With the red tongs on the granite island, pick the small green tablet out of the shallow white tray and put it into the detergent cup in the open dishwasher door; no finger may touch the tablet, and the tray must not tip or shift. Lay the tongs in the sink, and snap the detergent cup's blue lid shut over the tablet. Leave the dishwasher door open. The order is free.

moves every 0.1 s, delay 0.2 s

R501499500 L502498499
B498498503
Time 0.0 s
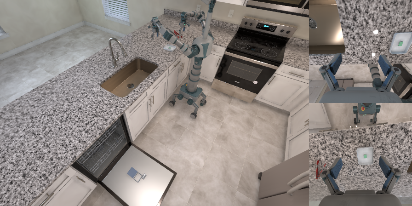C549 R597722756500600500439500421096e662683799 L505724720500600500561500579096e542683649

B494494511
L502498500 B488487523
R505498500 B482481534
B476474544
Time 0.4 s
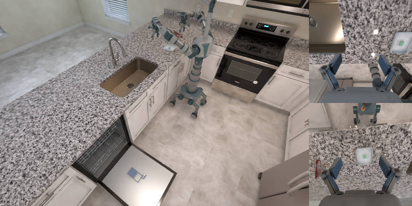C549 R597722755501600500441501419096e662683799 L506724716500600500559500581096e544683647

B471469553
B468465561
B465461567
B462458572
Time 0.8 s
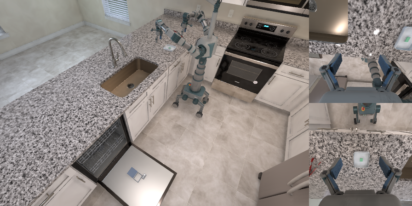C549 R603722749500600500453501412096e661683803 L519724697500600500547500588096e563682637

B461456576
B461456577
B461456577
B461456576
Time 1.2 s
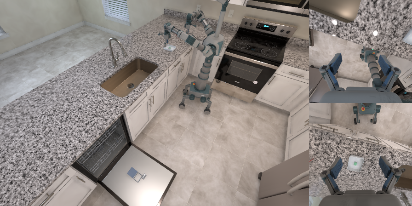C549 R614722742500600501474501403096e658683807 L543723673500600500526500597096e599682623

B463459571
B465462566
B469466559
B473471550
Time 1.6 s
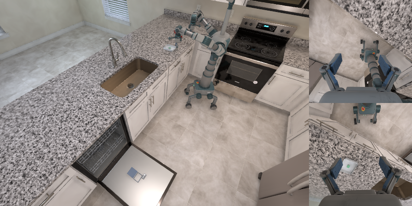C549 R626722737500600500497500400096e653683810 L572723654500600500504500600096e638683618

B478477541
B483482532
B489489521
B495495509
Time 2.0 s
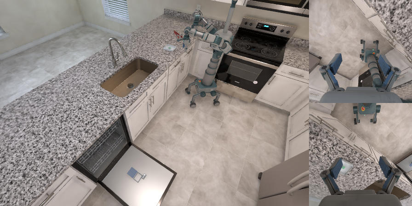C549 R634722736500600500511500401096e650683811 L593723646500600500489500599096e666683619

hold
hold
hold
hold
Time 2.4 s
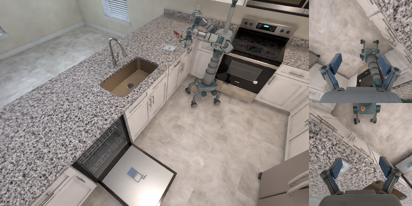C549 R635722735500600500514500401096e649683811 L596723644500600500486500599096e673683620

hold
hold
hold
hold
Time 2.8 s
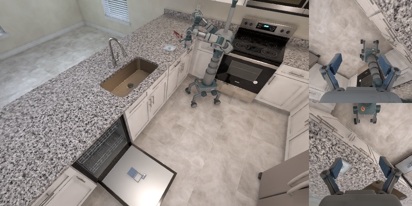C549 R635722735500600500514500401096e650683811 L597723644500600500486500599096e673683620

hold
R492501507500510500500
R482505515500521499500
R472508524499532498500
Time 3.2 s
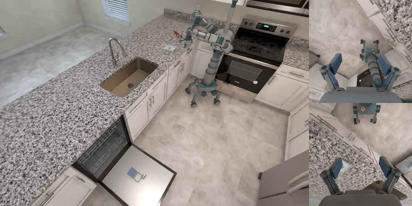C549 R634722735500600500512500401096e650683811 L596723644500600500486500599096e673683620

R464510530499540498500e504509518
R460511535499545498500e505508518
R460511539498547498500e505510518
R462512543498548498500e506512520
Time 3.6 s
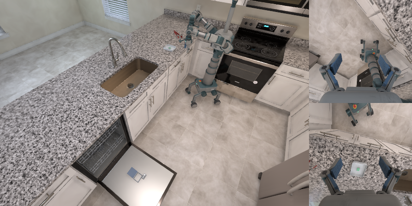C549 R621727746503600498460500408096e651686818 L596724644500600500486500599096e673683620

R462512547498549499500e507512520
R465512550498549500500e508512520
R468512553498548500500e510512520
R471511556497547501500
